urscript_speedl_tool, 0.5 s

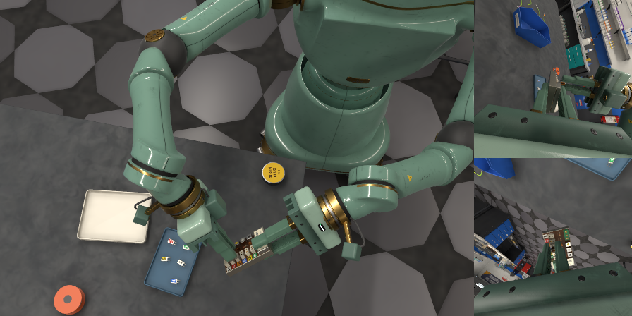R -17 767 165, 50 75 -43, -12 55 82, 10. L 44 773 171, -85 37 -37, -51 -74 44, 19. Camera 1747, 0 92 40, 100 0 0

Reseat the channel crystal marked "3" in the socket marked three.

speedl(in_tool([0.000, 0.000, 0.004, -0.01, -0.01, -0.01]), a=5) # right
rq_move(255) # right
speedl(in_tool([0.000, 0.000, 0.000, 0.00, 0.00, 0.00]), a=5) # left
rq_move(255) # left
